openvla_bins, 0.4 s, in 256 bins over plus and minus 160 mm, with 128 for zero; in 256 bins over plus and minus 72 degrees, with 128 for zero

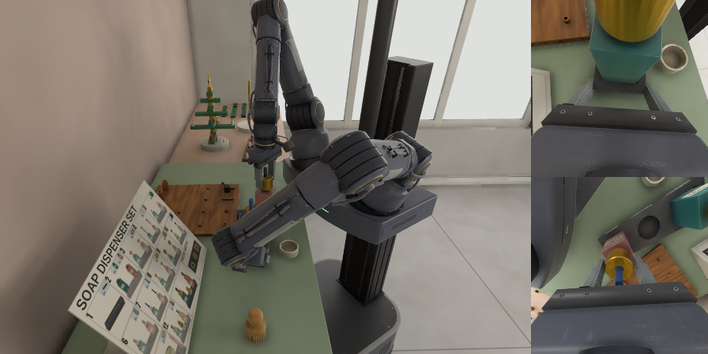R -1 10 1022, 0 86 50, -60 40 -69, 53. L -45 225 901, 13 34 93, 98 11 -18, 88. Base. Camera 672, 0 -86 -50

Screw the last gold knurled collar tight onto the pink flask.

128 128 128 128 59 88 123 128 128 128 128 128 128 187 128 128 128
